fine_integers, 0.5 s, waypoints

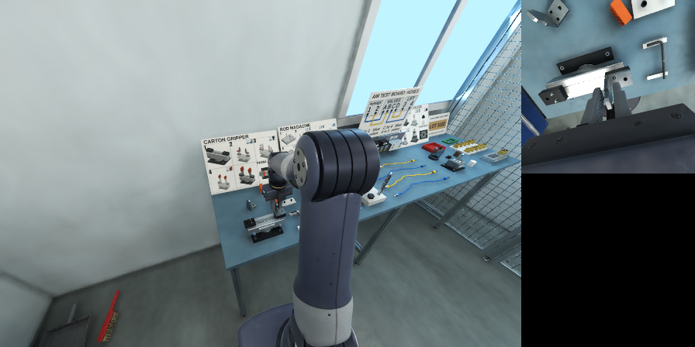R 480 -35 992, -1 0 -100, 13 -99 0, 18. Base. Camera 25 134 1550, 76 -17 -62, -22 -98 0
47969,-3531,99150,-31323,-2065,215,1778,0,0,0

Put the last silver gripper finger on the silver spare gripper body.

48646,-2884,105656,-31398,625,111,2578,-16,14,-3
